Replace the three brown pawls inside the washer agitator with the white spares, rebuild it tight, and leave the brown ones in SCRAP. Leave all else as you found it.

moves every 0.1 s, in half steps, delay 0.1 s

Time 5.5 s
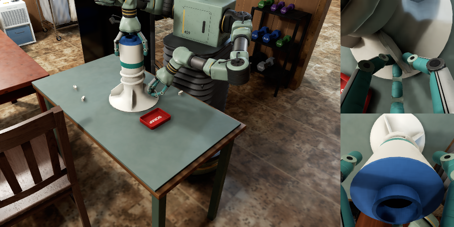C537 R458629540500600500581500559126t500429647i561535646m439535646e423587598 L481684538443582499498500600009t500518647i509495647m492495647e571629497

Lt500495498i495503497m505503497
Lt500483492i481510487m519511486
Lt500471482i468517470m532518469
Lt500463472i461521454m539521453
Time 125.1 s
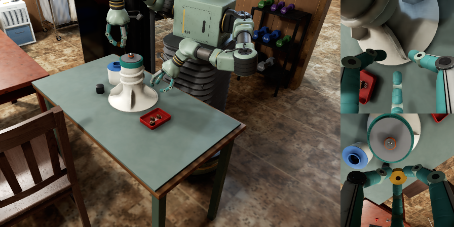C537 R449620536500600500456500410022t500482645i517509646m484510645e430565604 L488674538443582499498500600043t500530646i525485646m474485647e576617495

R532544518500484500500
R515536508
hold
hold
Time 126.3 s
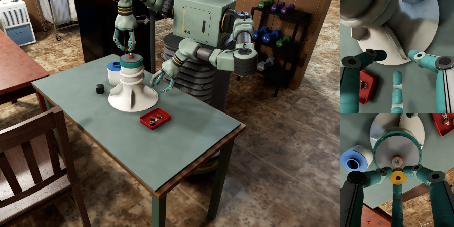C537 R454627539500600500464500407022t500482645i517509646m484510645e428568605 L488674538443582499498500600043t500530646i525485646m474485647e576617495

hold
hold
R509500505t500512495i482490490m517492492
R516502506t500511495m516493492
R525506509i483491490m515493492
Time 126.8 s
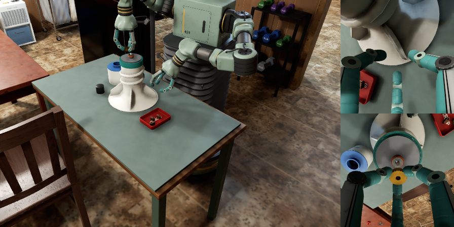C537 R455627540500600500464500407022t500482646i517509646m484510645e427568605 L488674538443582499498500600043t500530646i525485646m474485647e576617495

R526508507i483491491
R520510507t500510495i484491491m514493493
R512510505
R506510503
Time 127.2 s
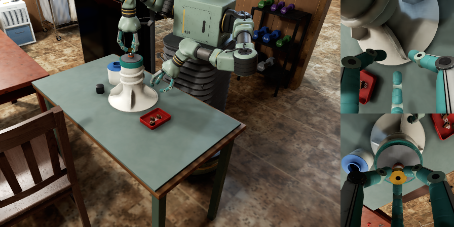C537 R458629540500600500464500407022t500482646i517509646m484510645e427569604 L488674538443582499498500600043t500530646i525485646m474485647e576617495

R501510501500506500500
R501506501500546500500
R501506501501590501500
R500506503501628501500
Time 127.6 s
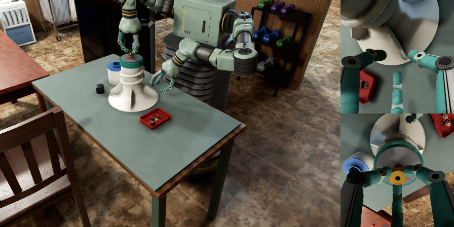C537 R458630541500600500453500412022t500482646i517509645m484510645e427569604 L488674538443582499498500600043t500530646i525485646m474485647e576617495

R499506501501642501500 L500500500
R499506501500648500500i484493492m513494494 L491508498500502500500
R499504501500650500500 L483518495500506500500t500497500i498501500m502501500
R499504504500650500500 L474530496t500497499i496502499m505503498
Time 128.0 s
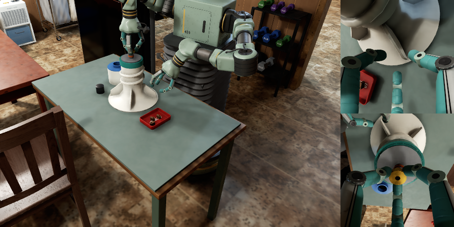C537 R459630540500600500405500470022t500481646i518508645m484510645e427570603 L488675538443582499498500600043t500530646i525485646m474485647e576617495

R497506503500650500500 L470536497t500498500i498501500m502501500
R499506504500650500500 L469540502t500496499i495503499m505503498
R499506504500650500500i483494492m512493494 L470540503t500498501i499501501m501500501
R499506504501650499500 L479528503t500497501i497502501m503502501
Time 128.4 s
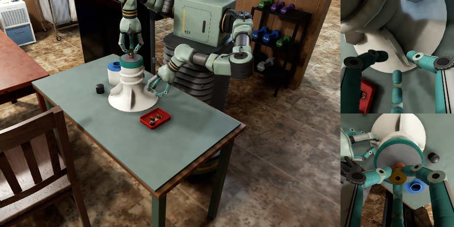C537 R459630540500600500414500551022t500482645i518508645m484510645e426572603 L483681537443582500500500600035t500526646i522487646m478488646e573621496

R499506504501648499500 Lt500497501i497502501m502501501
R499506501503648500500 Lt500495500i496502500m504502500
R500506503501648501500 L500498503t500494500i495503500m504503500
R500506503501650501500 Lt500495500i495503500m504502500
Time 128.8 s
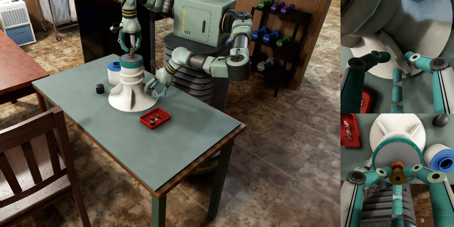C537 R458630540500600500479500598022t500482645i517509645m484510645e425574603 L481684537443582500500500600027t500521647i518489647m481489646e570624497

R500506503501650501500 Lt500495500m504502500
R500506503500650500500 L500498503t500495500i495503500m504502500
R500506503500650500500e492530491 L500498503t500499500i495503500m504502500
R500506503500650500500 Li495503500m504503500
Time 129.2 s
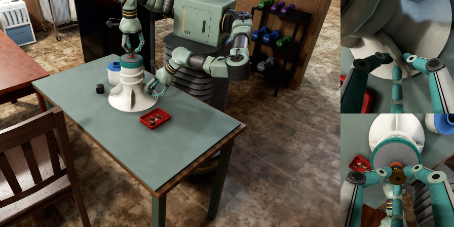C537 R459630540500600500559500581022t500482645i517510645m483510645e425576602 L481684538443582500500500600017t500517647i513492647m485492647e570624497

R500506503501650499500 Lt500501499i495503500m504503500
R500506503501650499500 L500498503i495503500m504503500
R499506501503650500500 Li495503500m505502500
R500506503501648501500t501509497 L502500504i495503500m505502500
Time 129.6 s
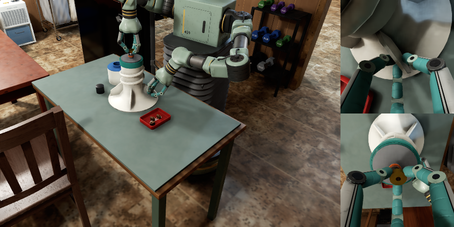C537 R459630540500600500600500500022t500482645i517510645m483510645e423580601 L481684538443582500500500600008t500518646i507496647m490495647e570625497

R500506503501648501500 L501504501i496502499m505502500
R500506503500648500500 L501506501i498501499m502501499
R500506503500650500500 L501508501t500495498i492505494m507504495
R500506503500650500500 Lt500490496i486508490m513507491
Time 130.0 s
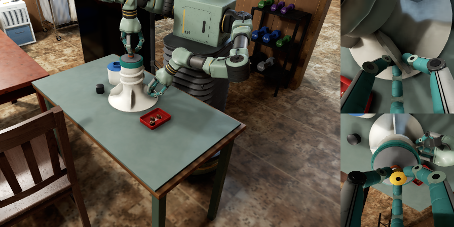C537 R459630540500600500575500434022t500482645i517510645m483510645e423583600 L481685538443582500500500600006t500517646i506497648m493496647e570625497

R500506503501642499500 Lt500487494i482510487m516509488
R500508503501604499500 Lm515508490
Lm515508490
hold
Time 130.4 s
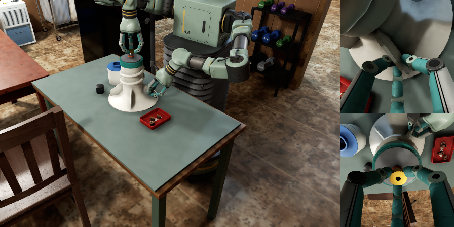C537 R458630540500600500513500401022t500482645i517510645m483510645e422587599 L480685538443582500500500600002t500515645i505498646m494497645e570626497

hold
hold
hold
R501498501500500500500
hold
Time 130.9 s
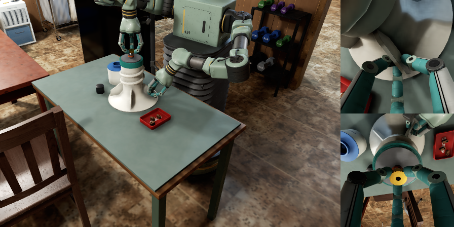C537 R458630540500600500508500400022t500482646i517510645m484510645e422587599 L481685538443582500500500600002t500515645i505498646m494497645e570626497

hold
hold
R501498501
hold
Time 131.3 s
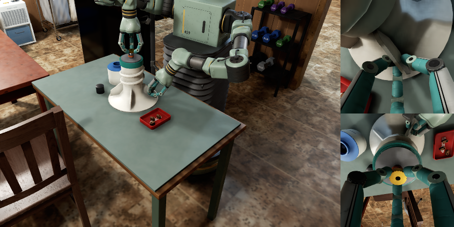C537 R458630540500600500508499400022t500482646i517510645m483510645e422587599 L480685538443582500500500600002t500515645i505498646m494497645e570626497

hold
Li484509489m514508490
Rt501510496i484491492m514494494
R501500501t500505498i492495496m507497497
R500506503t500499500i499500500m500499500
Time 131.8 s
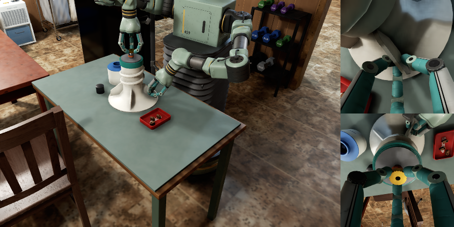C537 R458630540500600500508500400022t500482646i517510645m483510645e422587599 L480685538443582500500500600002t500515645i505498646m494497645e570626497

R500508503501476501500t500498500i501501500m499501500
R500508503501434501500t500497500i502502500m498501500 Li483509488m515508490
R500504503501394501500t500496500i502502500m497502500
R501500501500370500500i502502500m497502500
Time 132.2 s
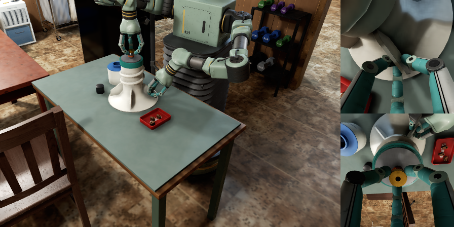C537 R458631540500600500527500404027t500479646i519511646m481511646e422587599 L480685538443582500500500600002t500515645i505498646m494497645e570626497

R503498503500364500500t500497500i502501500m498501500 Li483509489
R503498503500362500500t500497500m498501500
R501496501500360500500i502501501m498501501
R501496501500360500500
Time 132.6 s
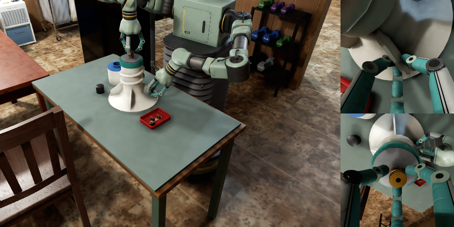C537 R458632541500600500586500449033t500475646i521512646m479512646e423583600 L480685538443582500500500600002t500515645i505498646m494497645e570626497

R501496501501360499500m499501501
R501498501500360500500
R501498501500360500500
R501498501500360500500
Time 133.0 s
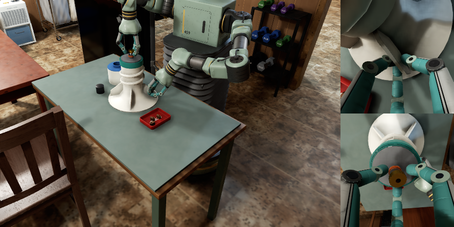C537 R458632541500600501597500526036t500474646i522513647m477513647e424580601 L480685538443582500500500600002t500515645i505498646m494497645e570626497

R501496501500362500500
R503498503500362500500
R501498501500360500500
R503498503500360500500
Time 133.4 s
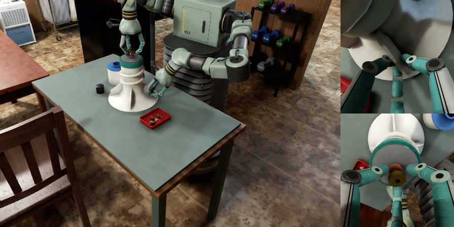C537 R458631541500600500550500586036t500474646i522513647m477513647e425577602 L480685538443582500500500600002t500515645i505498646m494497645e570626497

R501498501501360499500
R501496501501360499500
R501496501500360500500
R501498501499360499500
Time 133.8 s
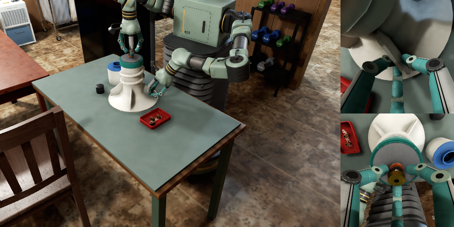C537 R458631540500600501464499593036t500474646i522513647m477513647e426574602 L480685538443582500500500600002t500515645i505498646m494497645e570626497

R503498503499360499500
R501498501500362500500
R501496501500362500500
R501498501500360500500
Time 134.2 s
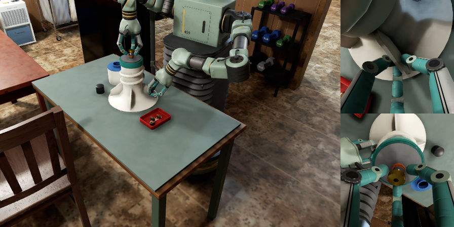C537 R458632541500600500413500549036t500474646i522513647m477513647e426573603 L480685538443582500500500600002t500515645i505498646m494497645e570626497

R501498501500360500500
R501498501500360500500
R501496501500360500500
R501498501500360500500
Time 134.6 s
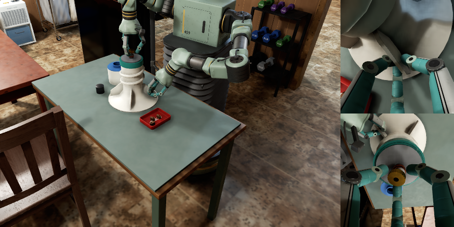C537 R458632541500600500404500473036t500474646i522513647m477513647e427571603 L480685538443582500500500600002t500515645i505498646m494497645e570626497

R501498501500360500500t500504501i496497500m504497500
R503498503501360499500
R503498503500384500500t500504500i496497500m505497500
R501498501500426500500t500505500i495497500m505498500
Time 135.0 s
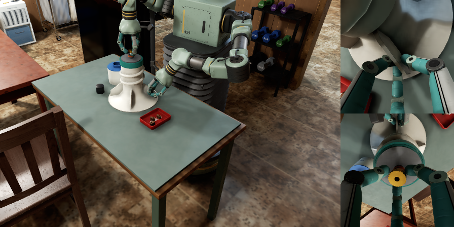C537 R458632541500600500452500413029t500477647i520511647m480511647e427570604 L480685538443582500500500600002t500515645i505498646m494497645e570626497

R501498501500464500500t500507498i492496497m508496497
Rt500514494i483490491m517491491
Rt500519490i476486484m522487485
Rt500517491i480486486m517490489
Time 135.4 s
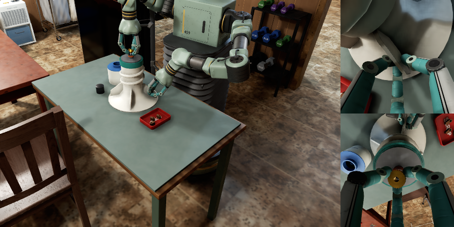C537 R458632540500600500474500404003t500489643i507504641m492505642e427570604 L480685538443582500500500600002t500515645i505498646m494497645e570626497

Rt500504499i495496498m506496497
Rt500498502i497499500m503499499
Rt500489506i510507507m491506506
Ri512508506m489507506
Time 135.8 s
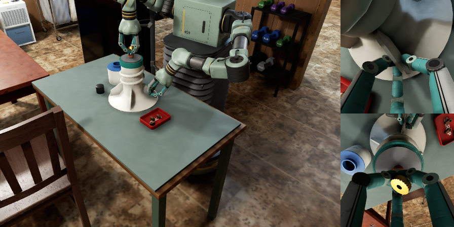C537 R458632540500600500474500404001t500491642i507504642m492504642e427570604 L481685538443582500500500600002t500515645i505498646m494497645e570626497

Rt500489504i513508505m485509506
Rt500486501i515508501m486508502
Rt500489500i509505499m491505499
Ri505503499m496502499
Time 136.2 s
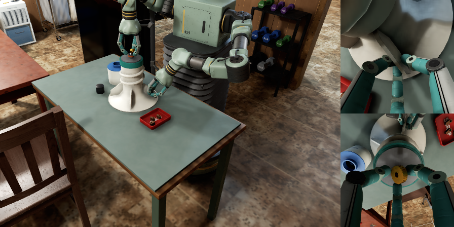C537 R458632541500600500474500404035t500476647i522513648m477513648e427570604 L481685538443582500500500600002t500515645i505498646m494497645e570626497

hold
hold
R501494501
R501484501
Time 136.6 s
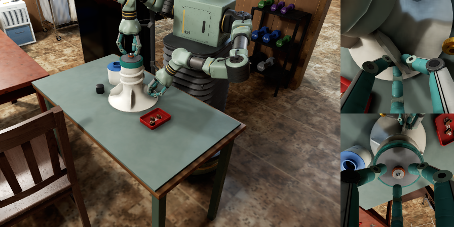C537 R458632541500600500474500404042t500471647i525515647m475514647e427570604 L481685538443582500500500600002t500515645i505498646m494497645e570626497

R501470501
R503460503
R503458503
R503468503
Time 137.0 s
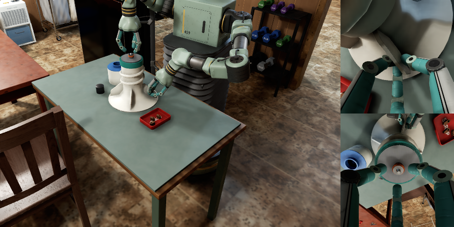C537 R458627541500600500474500404042t500471647i525515647m475514647e428568604 L481685538443582500500500600002t500515645i505498646m494497645e570626497

R501482501
hold
hold
hold
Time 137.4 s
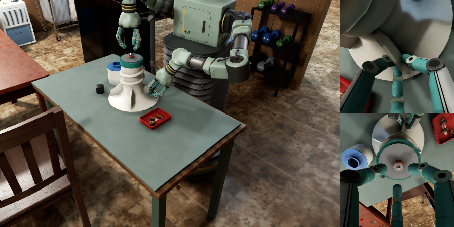C537 R458624541500600500474500404042t500471647i525515647m475514647e429566605 L481685538443582500500500600002t500515645i505498646m494497645e570626497

hold
hold
hold
hold
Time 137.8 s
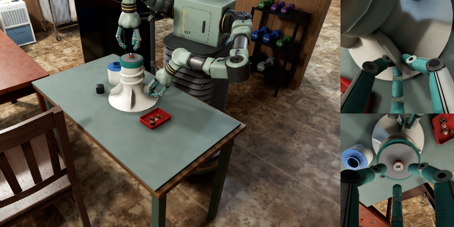C537 R458624541500600500474500404042t500471647i525515647m475514647e429566605 L481685538443582500500500600002t500515645i505498646m494497645e570626497

hold
hold
hold
hold
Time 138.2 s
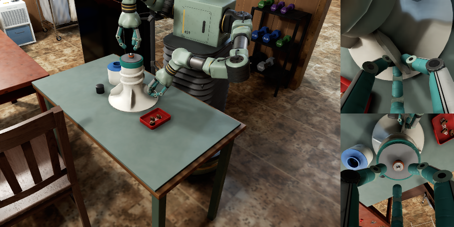C537 R458624541500600500474500404042t500471647i525515647m475514647e429566604 L481685538443582500500500600002t500515645i505498646m494497645e570626497

hold
hold
hold
R492494515500528500500 L501498499t500491496i485508491m513507492
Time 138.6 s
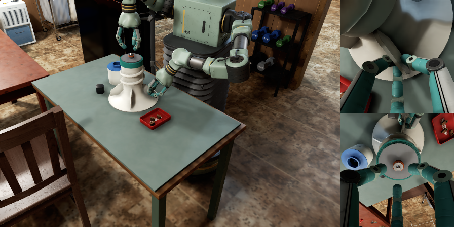C537 R458624541500600500474500404042t500471647i525515647m475514647e429566605 L481685538443582500500500600002t500515645i505498646m494497645e570626497

R486490528500558500500 L500498497t500496498i494503496m505503497
R479488538500582500500 L501496496t500501500i501500500m499500500
R478488539499592501500 L500496497t500502500i502499500m499499500
R481490536500596500500 Lt500503500i503498500m498498500
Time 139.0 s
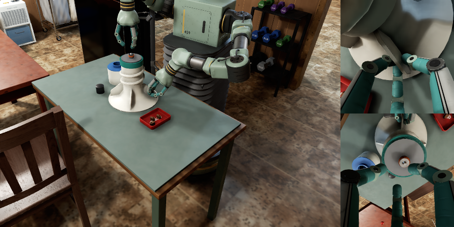C537 R455623545500600500440500420042t500471647i525515647m475514647e427566609 L481685538443582500500500600006t500517646i506497647m492497646e571625497

R481490534500596500500 L500494500t500503500i503498500m497498500
R485490532500596500500 L504488501t500511500i514491500m488493500
R483488531500596500500 L510480501t500512500i515491500m487492500
R486488531500596500500 L520470502t500508501m489493501
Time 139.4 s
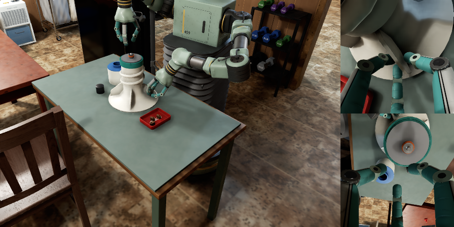C537 R452622550500600500410500457042t500471647i525515647m475514647e424566614 L481685537443582500500500600020t500524646i513493647m487493646e571625497

R485490532500598500500 L528460501t500500501m493496501
R486492531500596500500 L537446501t500497500
R485492529500598500500 L544438499t500500499i503498500m496497500
R486490528501596501500 L547436496503496497500t500502500i503498500
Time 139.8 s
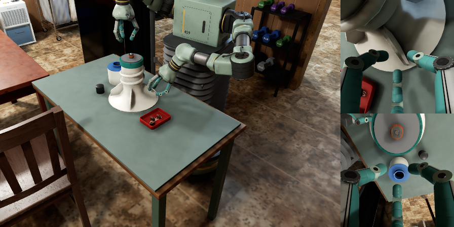C537 R450621555500600500401500510042t500471647i525515647m475514647e422567619 L485678537443582500500500600036t500527647i523488647m478488647e574621496

R485490529501596501500 L549438490507490493500
R485490529500596500500 L554432481512482487500i501499500
R485490529500596500500 L562424475516474482500
R483490531500598500500 L567420474517470478500
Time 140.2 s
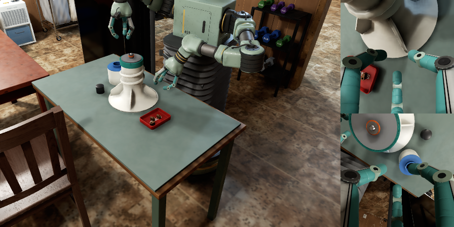C537 R447620559500600500420500561042t500471647i525515647m475514647e420567623 L494668535446584500494496600042t500529647i525486647m475486646e581613495

R483490531500596500500 L567420474518468476500
R482490535500596500500 L562422475517466475500
R481490536500596500500 L560426475517464475500
R479488538500594500500 L557428478514464475500
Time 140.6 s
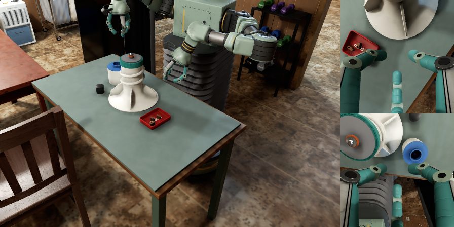C537 R444618564500600500464500593042t500471647i525515647m475514647e418568628 L504655531458591500475488596042t500529647i525486647m475485646e589602495

R479488538501586501500 L557430478514464475500
R486490528501560501500 L557430478511464475500
L557432478511464475500
L557430478510464474500
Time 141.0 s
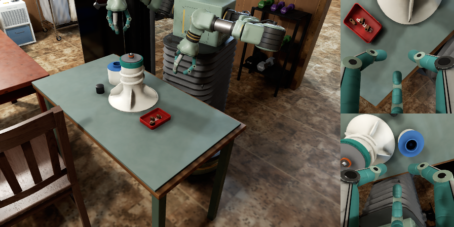C537 R440617569500600500507500600042t500471647i525515647m475514647e417570634 L514644527471596500454486587042t500529647i525486647m475485646e594592497

R501498501500502500500 L558430477509462475500
L560428475507462474500
L562426475504462474500
L565420475503462476500
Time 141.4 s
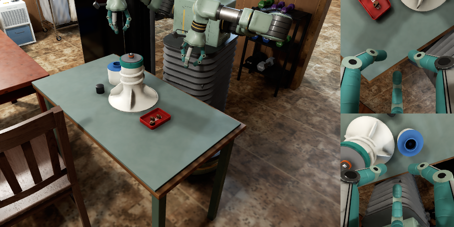C537 R440617569500600500510500600042t500471647i525515647m475514647e416570635 L524633523485599500434489575042t500529647i525486647m475485646e599583499

L567418474502464477500
L561426477502470480500
L550440480502478486500
L532462488501488490500
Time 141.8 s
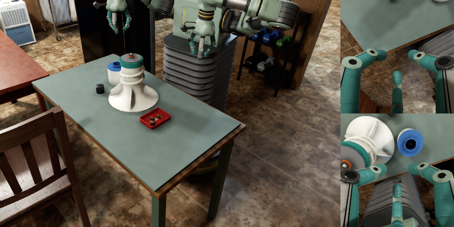C537 R440617570500600500510500600042t500471647i525515647m475514647e416570635 L535621518497600500420497561042t500529647i525486647m475485646e604574504

hold
hold
hold
hold
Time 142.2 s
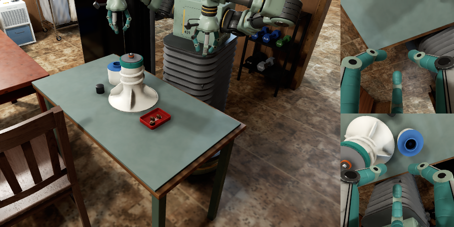C537 R440617569500600500510500600042t500471647i525515647m475514647e416570635 L537617517500600501418500557042t500529647i525486647m475485646e606571506

B498502501
B494509506
B487519512
B479530519
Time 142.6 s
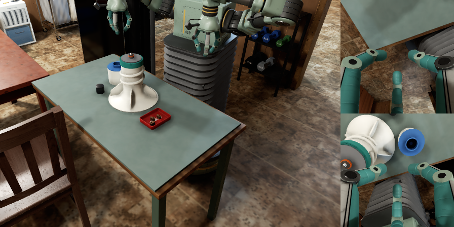C537 R442618569501600500509500600042t500471647i525515647m475514647e418570634 L540617517501600500418501557042t500529647i525486647m475485646e608571506

B472539525
B467547530
B464552533
B461554535
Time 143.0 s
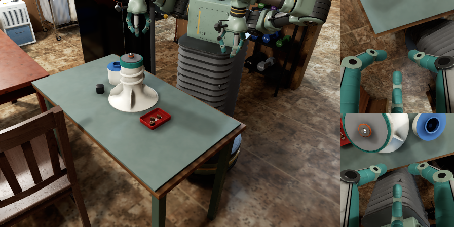C537 R468617562500600500501500600042t500471647i525515647m475514647e436569626 L570617518500600500414500550042t500529647i525486647m475485646e635571511

B460555536
B461554536
B463551533
B467546530
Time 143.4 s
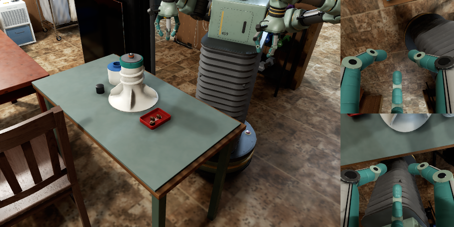C537 R503617556500600500491500600042t500471647i525515647m475514647e464570616 L608617522500600500409500541042t500529647i525486647m475485646e672571522

L497498503 B472540526
B479531521
B485521514
B493511506
